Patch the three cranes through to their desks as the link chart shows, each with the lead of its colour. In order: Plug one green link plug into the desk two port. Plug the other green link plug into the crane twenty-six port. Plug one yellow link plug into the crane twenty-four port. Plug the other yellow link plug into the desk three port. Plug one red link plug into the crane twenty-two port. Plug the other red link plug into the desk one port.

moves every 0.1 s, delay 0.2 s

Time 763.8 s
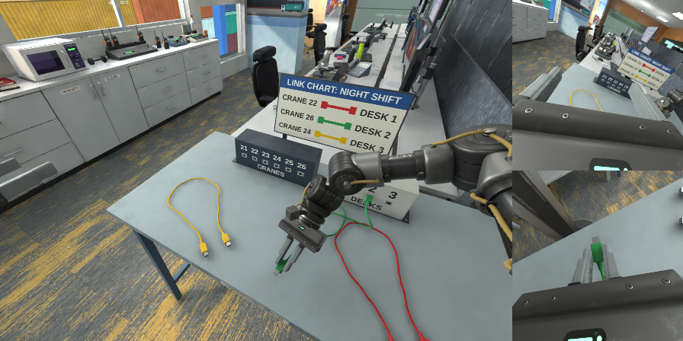C540 R514642320445570453435501576017e603563325 L399565324535507593592481467110e345594216

R502498530500530500500
R503498529501531500500
R503498529501530500500
R503498530500530500500
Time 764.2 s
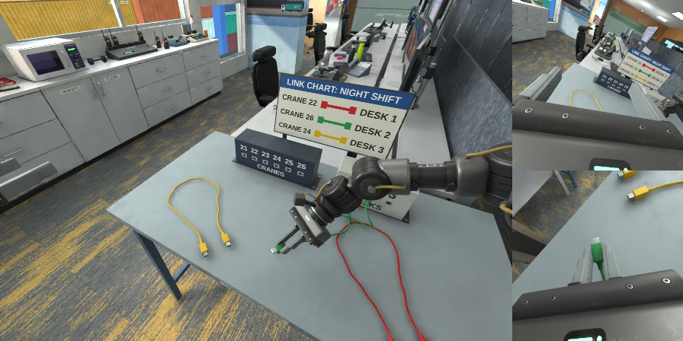C540 R514642331432569478469500595017e612567319 L399565324535507593592481467110e345594215

R504498530500530500500
R505498530501530500500
R505498530501530500500e503504497
R506498529500530500500e499504500
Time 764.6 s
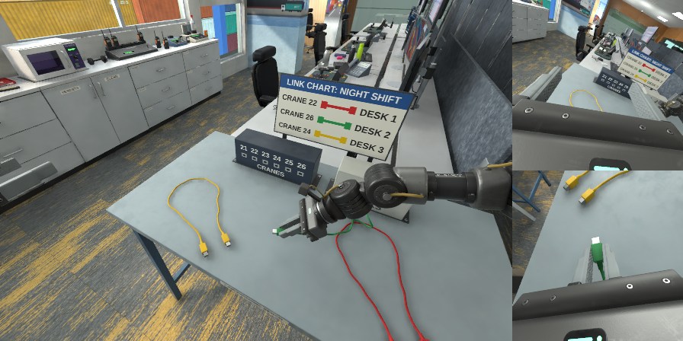C540 R516641343429570509513500599017e619570314 L399565324535507593592481467110e345593215

R506498529501530500500e496503503
R507499529501530500500e489502507
R507498528500530500500
R507498528500531500500
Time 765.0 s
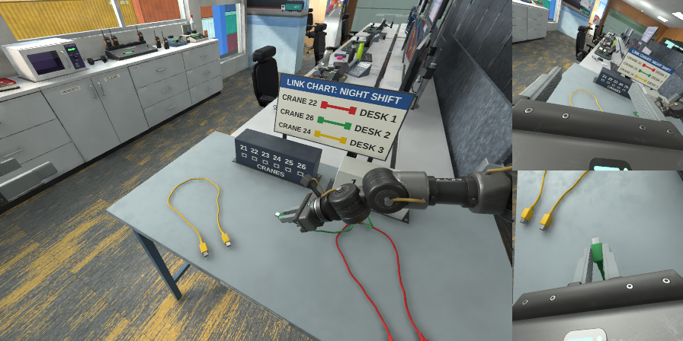C540 R519640356440569540555500584017e620572314 L399565324535507593592481467110e345594215

R507498528501530499500
R508498527501530499500
R509498527500530499500
R509498526500530499500
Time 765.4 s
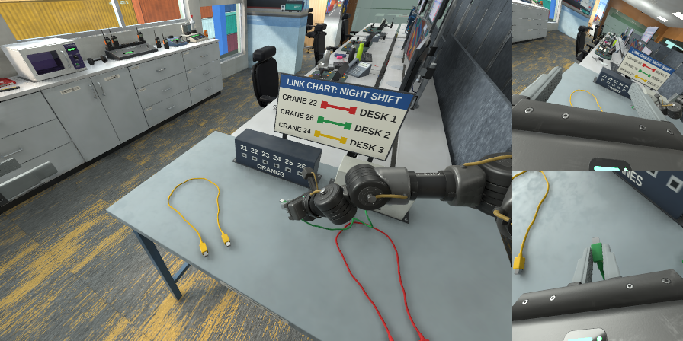C540 R522639368462569562586500552017e612572319 L399565324535507593592481467110e345593215

R509498526500530499500e448492523
R509498525500531499500e441492521
R509498525500531499500e436485518
R510499524500530499500e436478513
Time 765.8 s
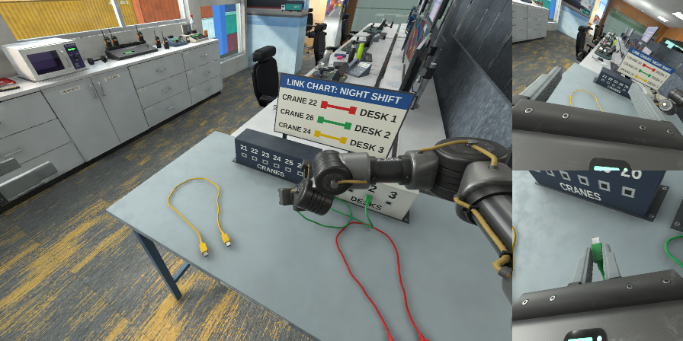C540 R526638381496569572600501504017e588569330 L399565324535507593593481467110e345593215

R513499526500529499500e441478509
R515501526499527499500e449486503
R514502522499521499500e461492502
R510502516500512499500e475494500
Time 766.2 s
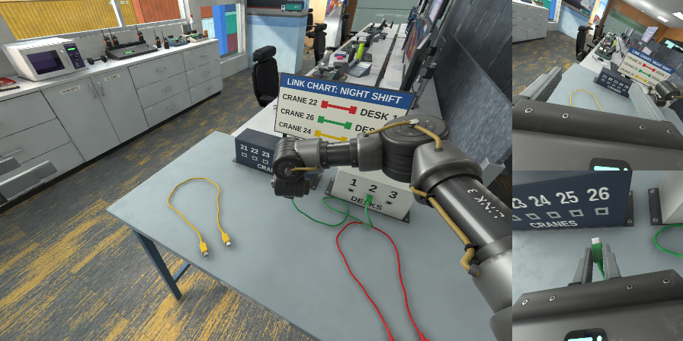C540 R532638392526569567593501463017e565561334 L399565324535507593592481467110e345593216

R506502508500505499500e487497501
R503499502500502500500e496497500
hold
R500500500
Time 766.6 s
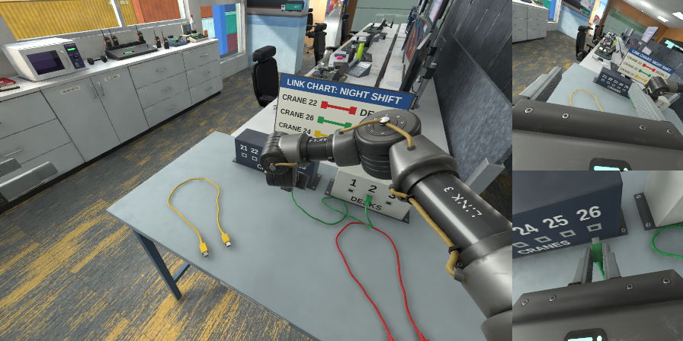C540 R534639396534569564588500453017e558560334 L399565324535507593592481467110e345593215

hold
hold
R502501504
R505502508
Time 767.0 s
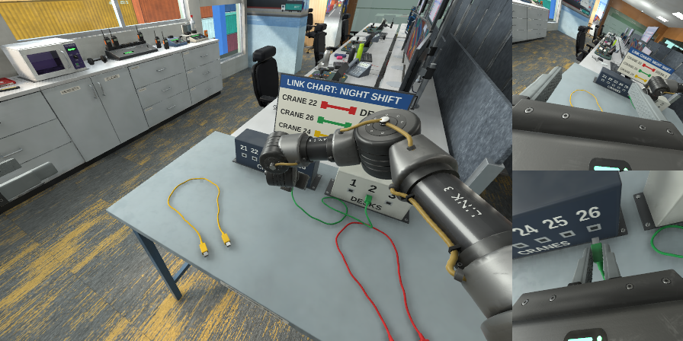C540 R534640396534569564588501452017e558560333 L399566324535507593592481467110e345594215

R506501510499500500500
R505500508
R504500507
R504500507
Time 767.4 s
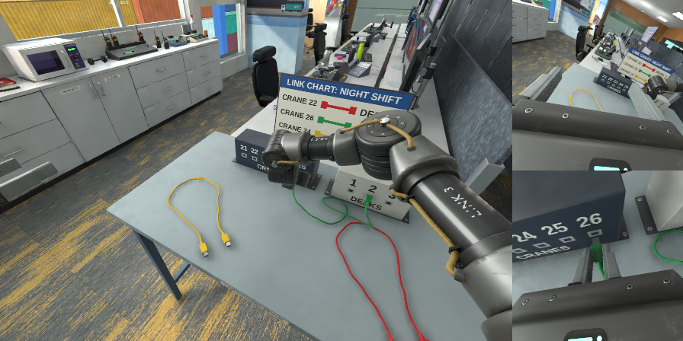C540 R536640400534569563588500452017e559561334 L399566324535507593592481467110e345594215

R505500507
R505500509
R506500511
R505500510
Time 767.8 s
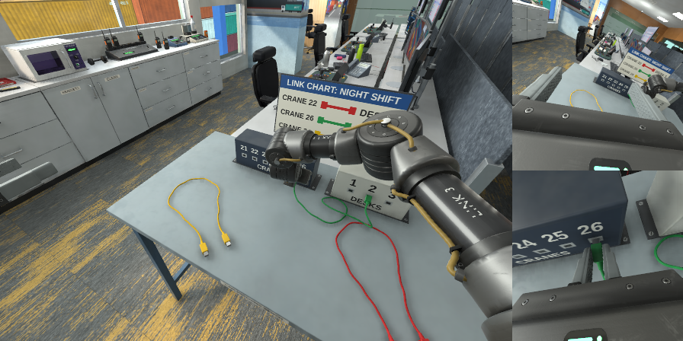C540 R537640403534570563588500453017e560561334 L399565324535507593592481467110e345594216

R505500509
hold
R501500502
R500500499
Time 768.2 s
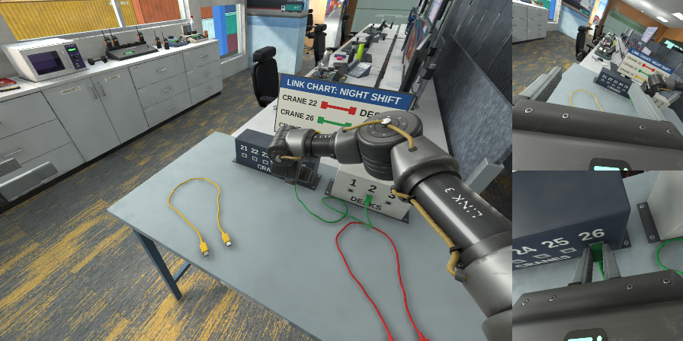C540 R538640404534570563588500452017e560561334 L399565324535507593592481467110e346594216

R499500498
hold
hold
R499500499500500500516
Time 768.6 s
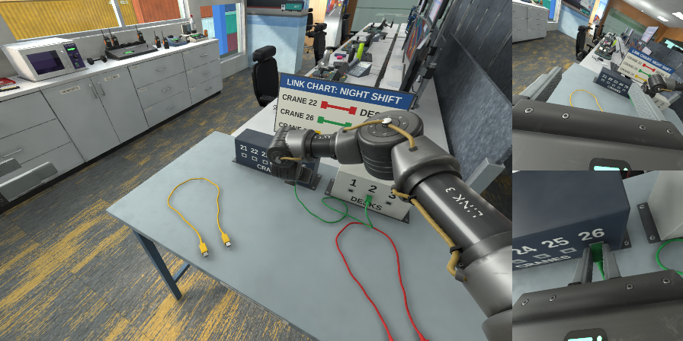C540 R538640404534569564588500453017e560561333 L399566324535507593592481467110e345594215

hold
hold
hold
hold
hold
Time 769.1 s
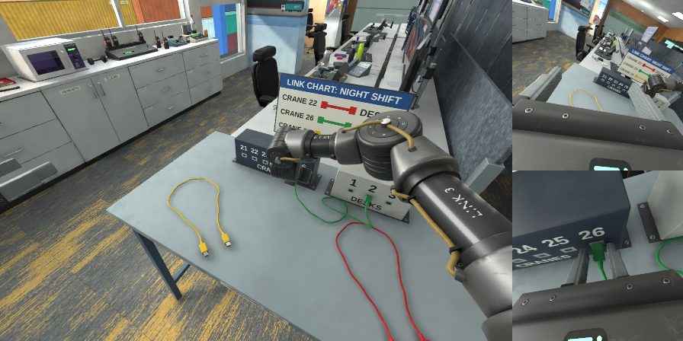C540 R538640403534569564588500453033e560561334 L399566324535507593592481467110e345594215

R500499499
R498494496
R496487491
R495477481500498500500e504475499
R495470472499494500500e509459497
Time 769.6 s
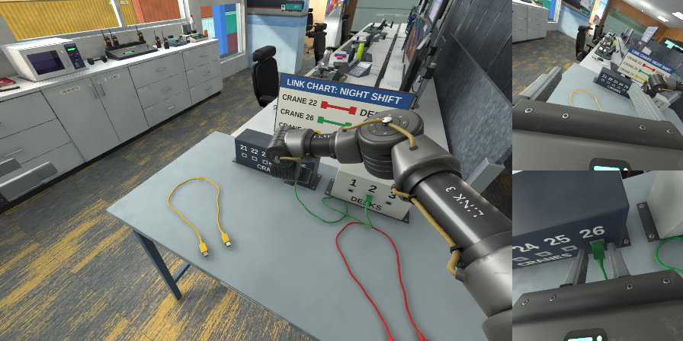C540 R537638402534569564588500453033e560560333 L399566324535507593592481467110e345594215

R504472464498489501500e524454495
R514480460496485501500
R520486461495482501500
R521490463495481501500
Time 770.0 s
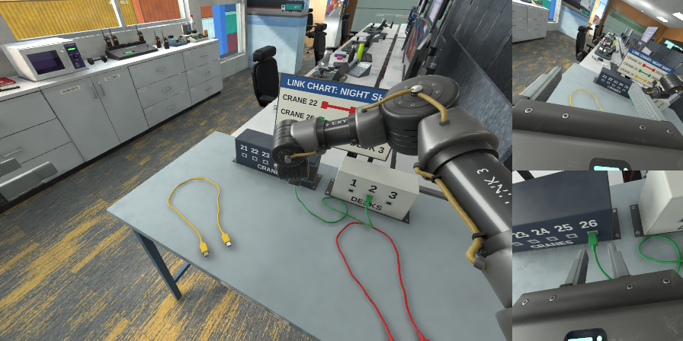C540 R537628390526570566593500463033e566546333 L399566324535507593592481467110e346594216

R521491462495481501500
R520490461495481501500
R520489461495481500500
R520490462495481500500
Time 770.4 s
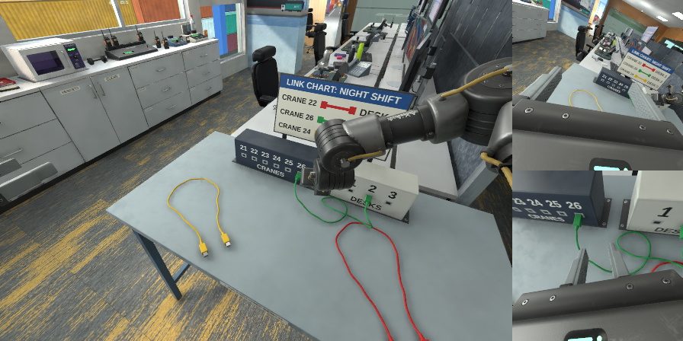C540 R546623373506575566600500490033e589538327 L399566324535507593592481467110e345594215

R519490463495481500500
R518491466496483500500
R513493474497487500500
R508496483498492500500
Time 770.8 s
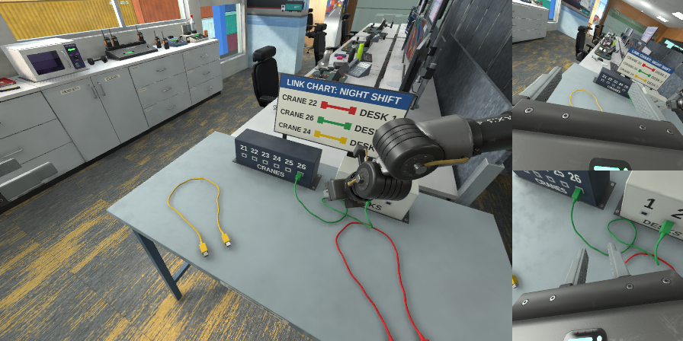C540 R554618357490579560598500517033e614537315 L399565324535507593592481467110e345594215

R503498492498496499500
hold
hold
hold
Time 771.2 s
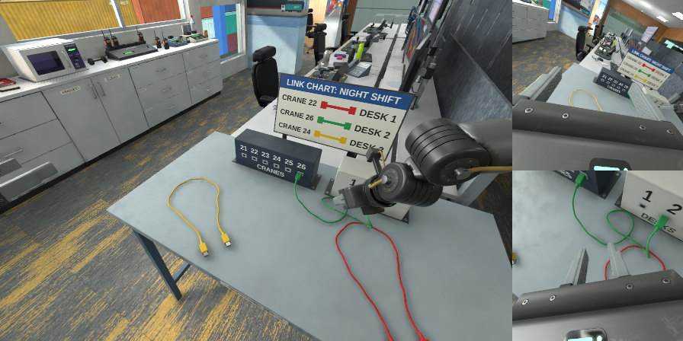C540 R557617351484581557596500528033e625538307 L399565324535507593592481467110e345594216

B500500499
B500500494
B500500484
B500500471
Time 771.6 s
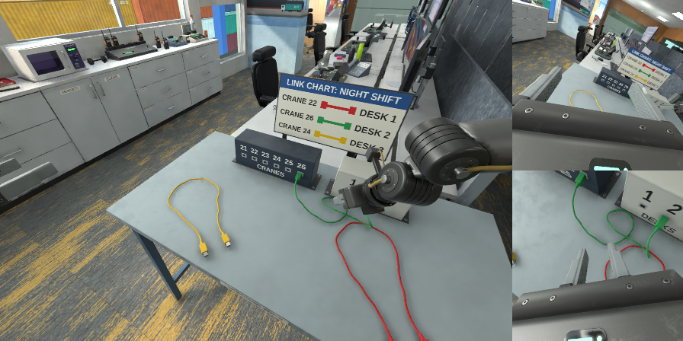C540 R557617351484581557596499528033e625538307 L399566324535507593592481467110e345594215

R502500500 L502500501 B500500460
B500500450
B500500442
R501500499 B500500435
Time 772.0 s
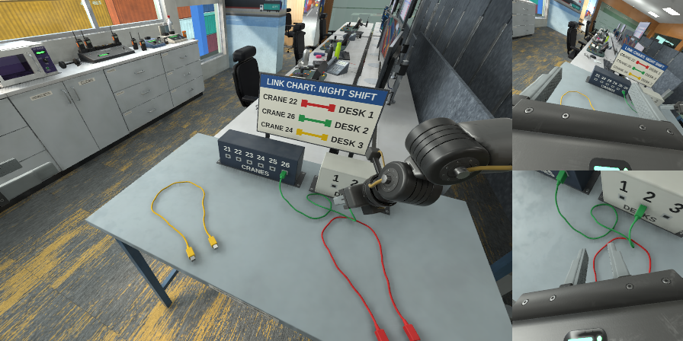C540 R557617351484581556596499527033e624538309 L399566324535507593592481467110e346594213

R501500499 L500500500 B500500428
B500500423
B499500421
L502499500 B499500422
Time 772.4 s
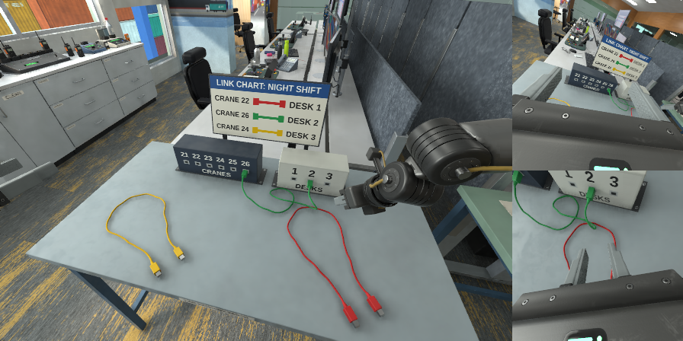C540 R558617351484581556596499528033e623538310 L399566325535507593592481467110e346593211

B500500421
B500500424
B500500429
B500500436
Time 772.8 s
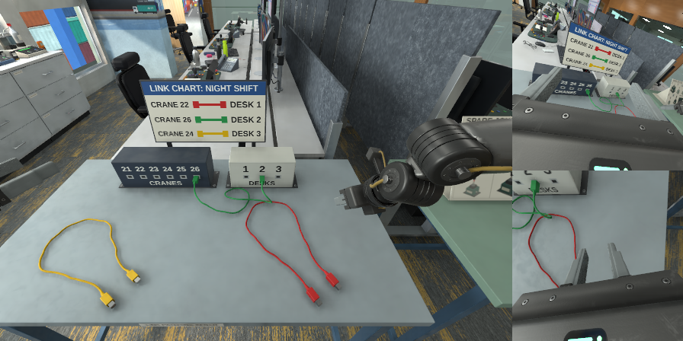C540 R558617351484581557596500528033e623538310 L400565325535507593592481467110e345593211

B500500445
L499500499 B499500454
R499500500 L498500499 B499500464
B500500475
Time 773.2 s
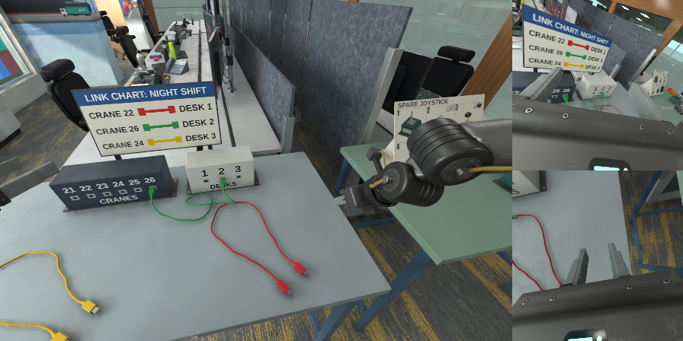C540 R558617351484581556596500528033e624538308 L399565325535507593592481467110e345593213

B500500486
R498500501 L498501499
L499500499
hold
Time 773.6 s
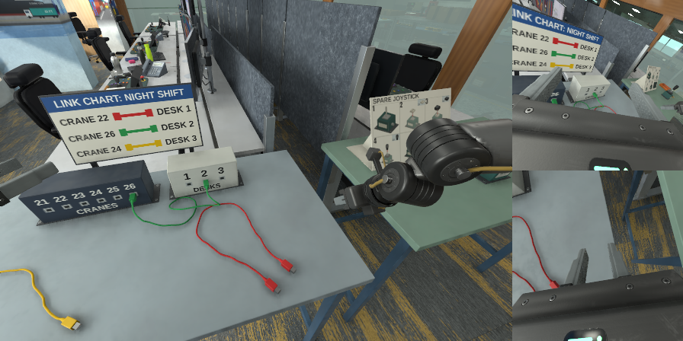C540 R557617351484581556596500528033e625538307 L399566324535507593592481467110e345593215

hold
L500500500
hold
hold
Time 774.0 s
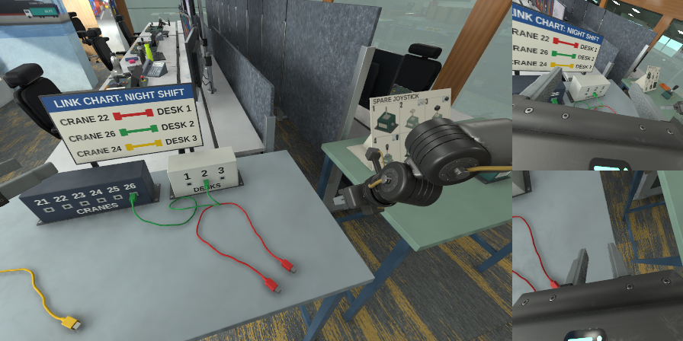C540 R557617351484581556596500527033e625538307 L399566324535507593592481467110e345594216

hold
L500501500
L502504501499501502500
L504509503498503505500
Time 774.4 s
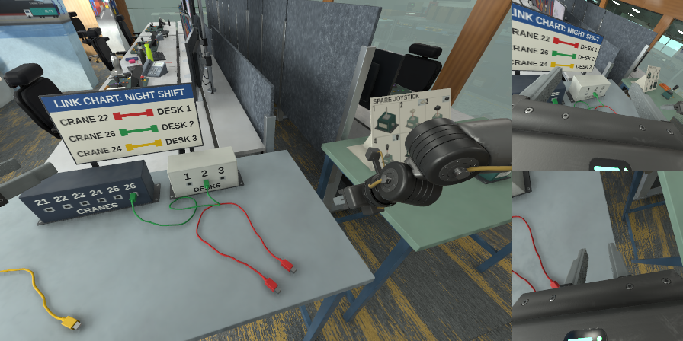C540 R557617351484581556596499528033e625538307 L399566324535507593592481467110e345594215

L507515505497506508500e498497507
L509523506495508511500e497497510
L510530506494510513500e497493511
L511536505493513516500e496491512
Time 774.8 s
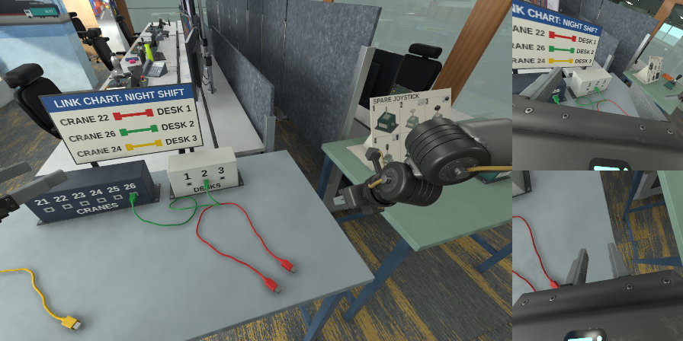C540 R557617351484581557596500527033e625538307 L401571326540513591592488462110e345593217

L511541502493516518500e496489513
L509545498492518519500e495487512
L506548494492520519500e495484512
L503551488491522519500e495483512
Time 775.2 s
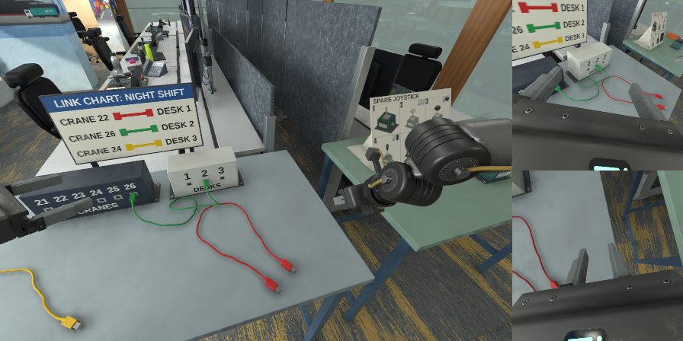C540 R557617351484581557596499527033e625538307 L406587327551533579583505444110e343589222

L498551483491523517500e496484512
L493548478491523515500e496482509
L488545472491523513500e496480507
L484539469492522511500e496480505
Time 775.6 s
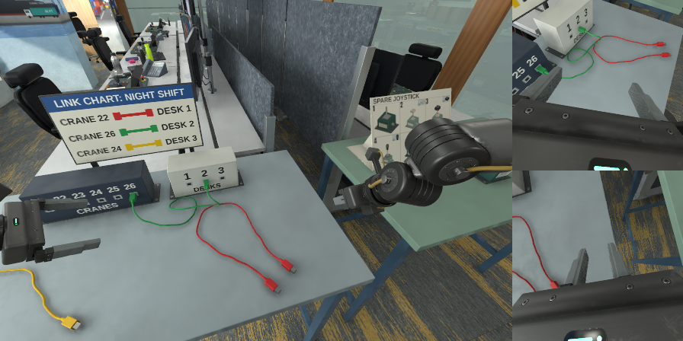C540 R557617351484581556596499527033e625538307 L406608322562557554557515419110e342583227

L481535466492521508500e497483503
L480529465493519505500e497484502
L480523465493517503500e499486498
L480518467494514501500e498487499
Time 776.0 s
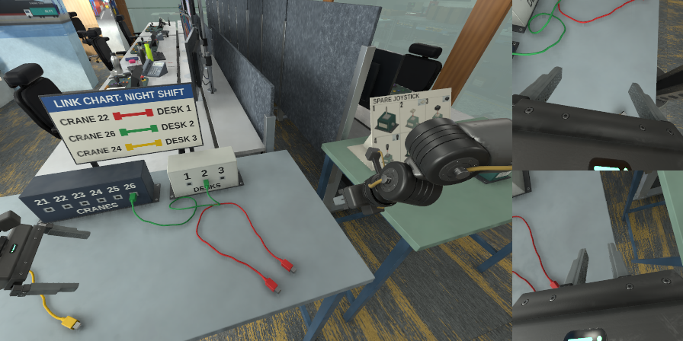C540 R557617351484581557596499528033e625538307 L399625309566570526527511404110e340575229

L481513470495511499500e498490498
L484509474496509499500e499493498
L487507478497507499500e498494499
L490504483497505498500e499494499
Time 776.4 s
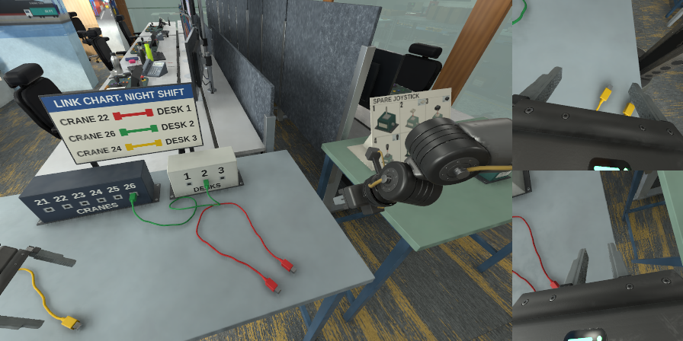C540 R557617351484581557596500528033e625538307 L391632295569572508508503400110e339569228

L493503488498503499500e499497499
L496501494
hold
hold
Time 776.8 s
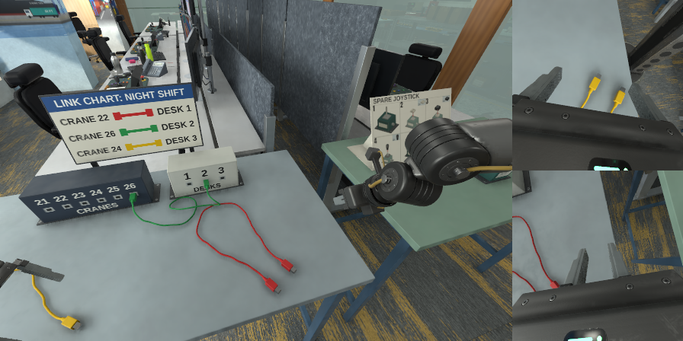C540 R557617351484581556596500527033e625538307 L387633288571571501501500400110e339566227

hold
L500506500500500499471
L500512500500500499460
L500517500500500500460
L501520500500500500460
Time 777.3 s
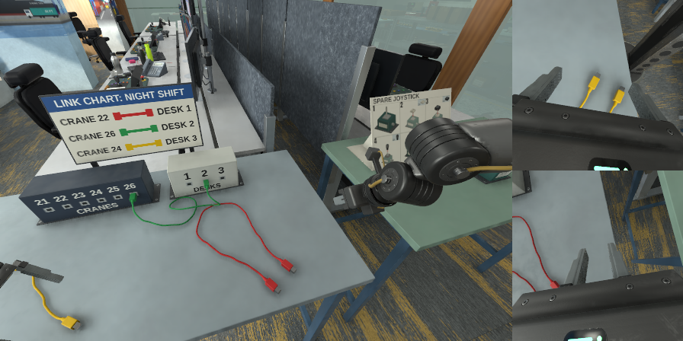C540 R557617351484581557596500528033e625538307 L387634288571571501501500400110e339567227

L503522500499500500460
L507522499500500500460
L509523500
L510523500
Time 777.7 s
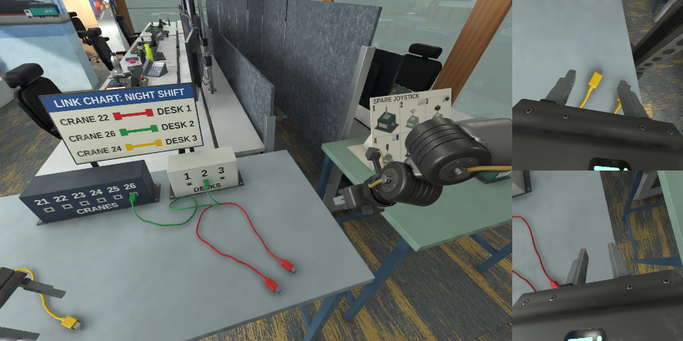C540 R557617351484581556596499528033e625538307 L388643288571570500501500400062e339571229

L509519499
L505511500
L503505500
hold
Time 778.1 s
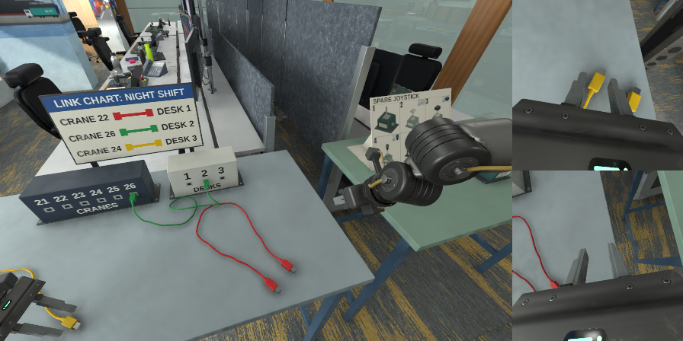C540 R557617351484581556596500528033e625538307 L392652288571570501501500400036e340576230

hold
L499500500500500500464
hold
hold
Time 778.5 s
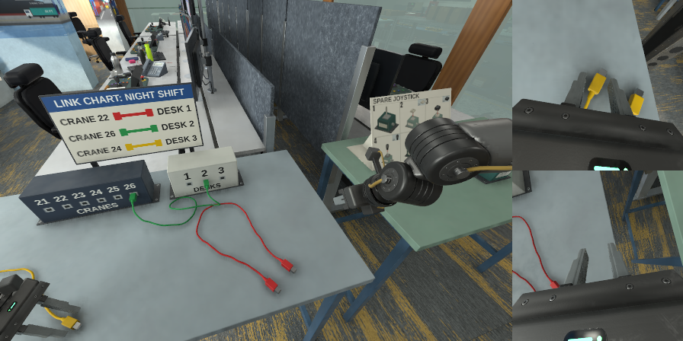C540 R557617351484581556596500528033e625538307 L392653288571570501501500400036e340577230

hold
hold
hold
hold
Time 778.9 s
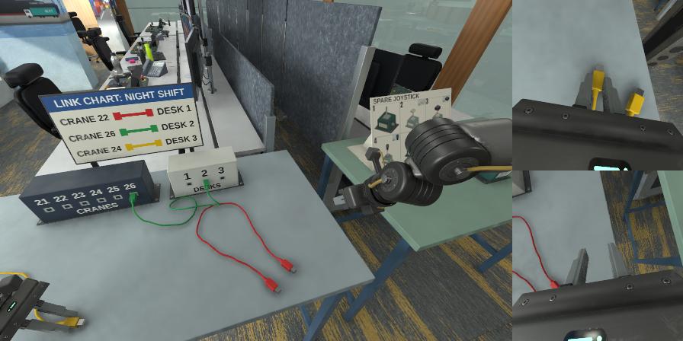C540 R557617351484581556596500528033e625538307 L392653288571570501501500400017e340577231

hold
L500493500
L500485502500499500500
L499476509500493500500
L498473519500486500500
L495480530500479500500
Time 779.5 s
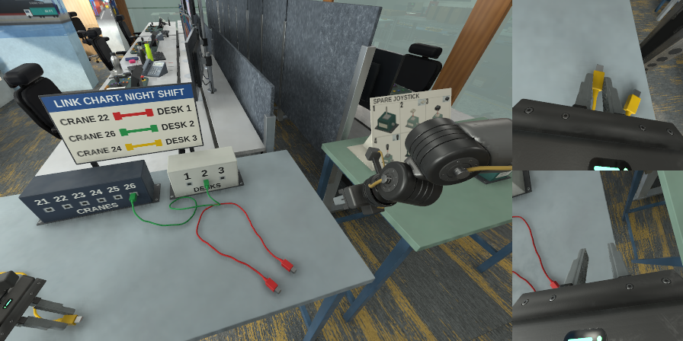C540 R557617351484581556596499528033e625538307 L392649289571570502503500400017e340575230

L493491537500474500500
L492496540500471500500
L492497540501470500500
L491497540501470500500
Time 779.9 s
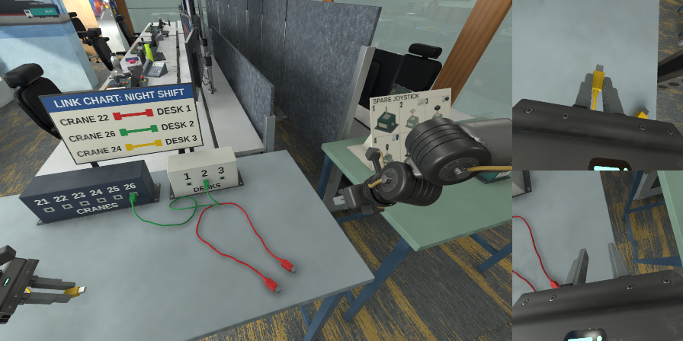C540 R557617351484581556596500528033e625538307 L390642302567571524534499406017e339569226

L491497540501470500500
L490497540501470500500
L489498540501470500500
L490497539500471501500
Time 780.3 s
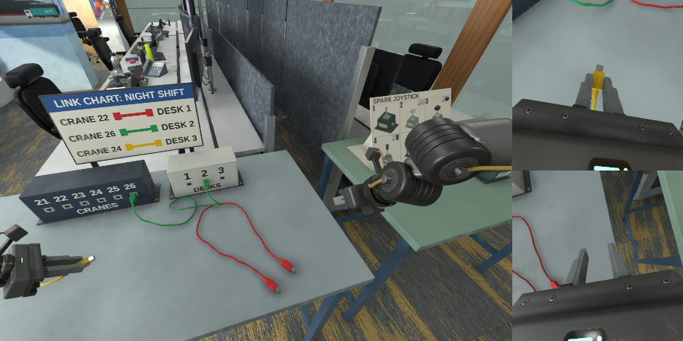C540 R557617351484581557596500528033e625538307 L385641321548570553575499433017e339571227

L489497538500471501500
L489497537500470501500
L489498537500470501500
L489498537500470501500
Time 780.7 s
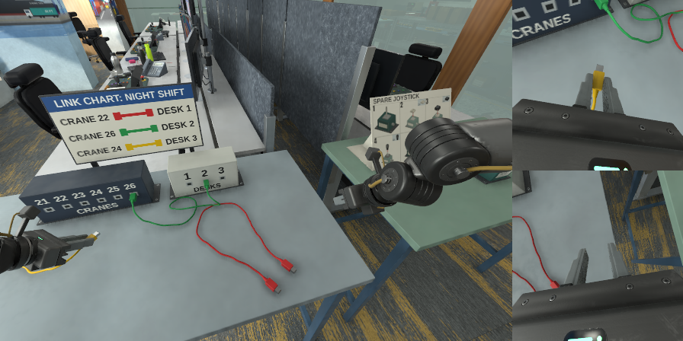C540 R557617351484581557596499527033e625538307 L381640335525570566594500465017e340577231

L488498537500471501500
L488500538500473501500
L488503538500476501500
L491504529500484501500
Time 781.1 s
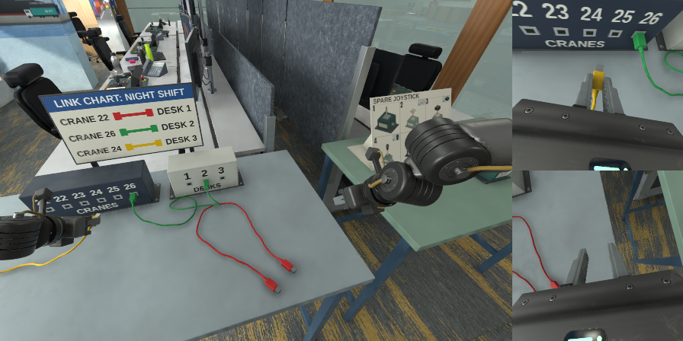C540 R557617351484581557596499527033e625538307 L376639351495570571600500507017e345589245

L494504519500491501500
L497502509500496501500
hold
hold
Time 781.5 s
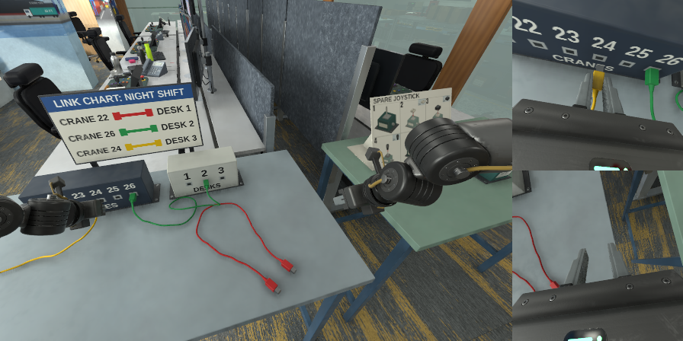C540 R557617351484581556596499528033e625538307 L372640362480570568596500528017e352596259

hold
L499500501
L497500502501500500500
L497500503
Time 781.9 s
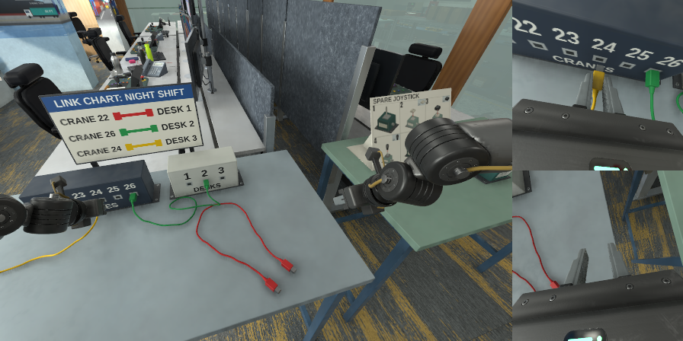C540 R557617351484581556596500528033e625538307 L372640362480570568596501528017e353596260

L497500505
L498500507
L499500508
L498499508
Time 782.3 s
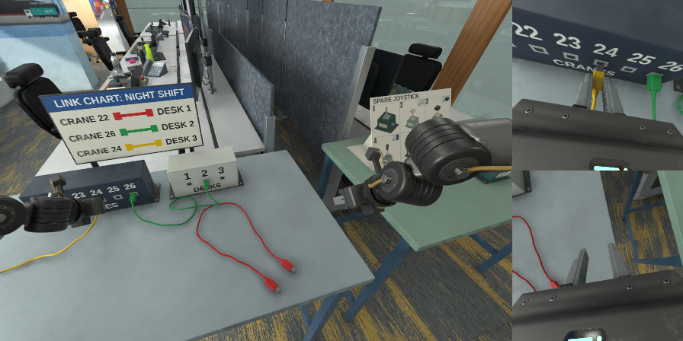C540 R557617351484581557596499528033e625538307 L371640364480570569596500528017e353597260

L498500509
L497500510
L497500510
L497500510
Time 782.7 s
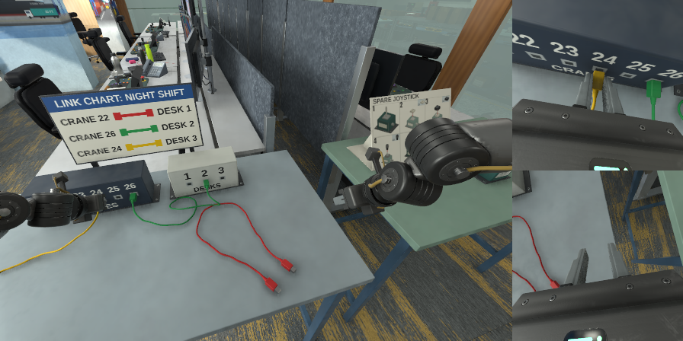C540 R557617351484581557596499527033e625538307 L370640367480570568596501528017e354597264

L498500507501499500500
R500501501 L500500502
L500500498
R500500501
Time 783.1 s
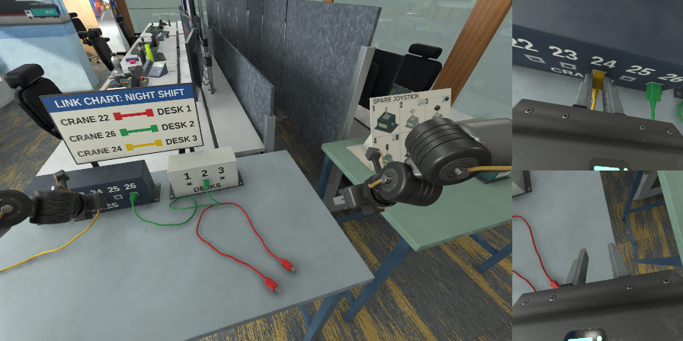C540 R557617351484581557596500528033e625538307 L370640368480570568596501528017e355597264

L501500498
hold
hold
L501500499500500500516
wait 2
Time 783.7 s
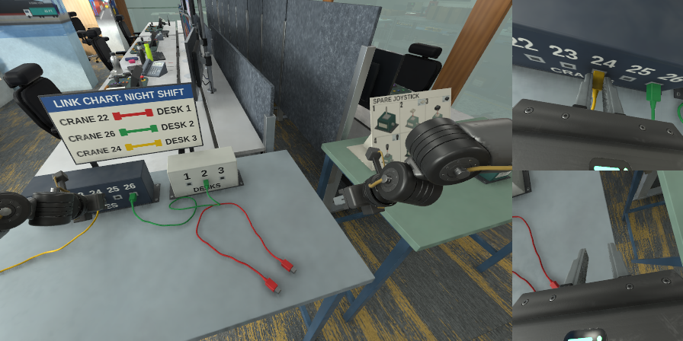C540 R557617351484581556596499528033e625538307 L370640368479570569596500529017e355597263

hold
hold
hold
L501497498
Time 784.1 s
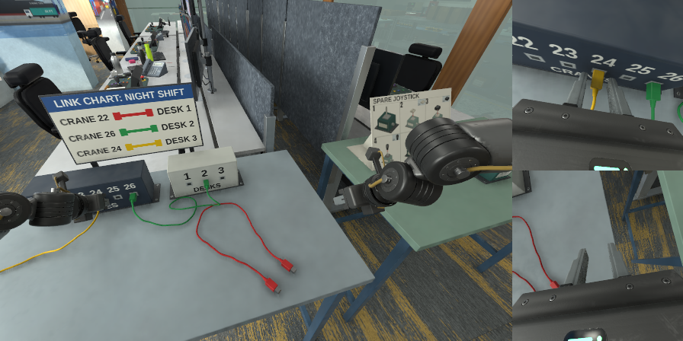C540 R557617351484581556596500528033e625538307 L370640367479570569596500529033e355597263

L501493494
L503485488500501500500
L506476481500502500500
L508469474501504500500
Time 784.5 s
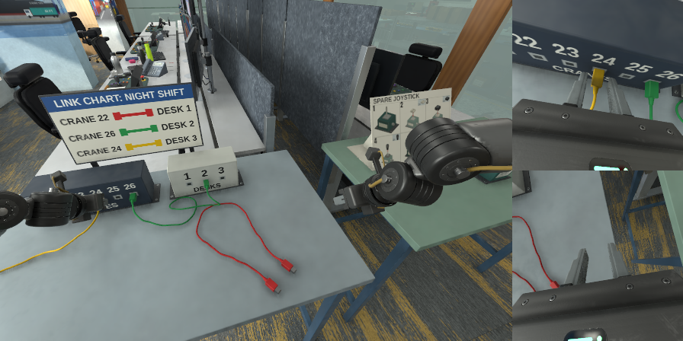C540 R557617351484581556596500528033e625538307 L370639365479570569596500528033e354596262

L510466469501507500500
L511466465502511500500
L512468463503515500500
L512471463503516500500
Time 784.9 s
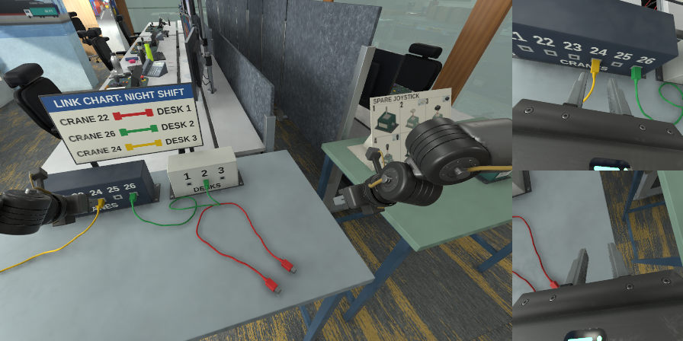C540 R557617351484581556596500528033e625538307 L374625354485568571598500521033e349589257

L511473465502515500500
L509478472502513499500
L507485482502509499500
L505492490501505500500
